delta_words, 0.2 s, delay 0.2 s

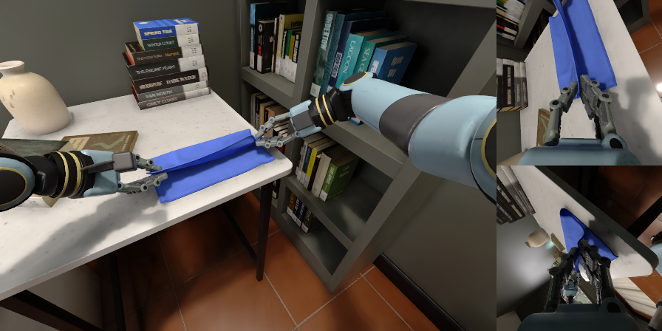R 31 308 442, -80 56 19, 40 75 -52, 3. L -188 310 320, 43 62 66, 13 68 -73, 2. Head 15 42. Camera 1100, 0 67 74, 100 0 0

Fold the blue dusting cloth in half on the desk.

R right 8 down 4 near 13 tipnear 1 ccw 4 tipright 2 close 3 L right 8 down 5 near 14 cw 1 close 2
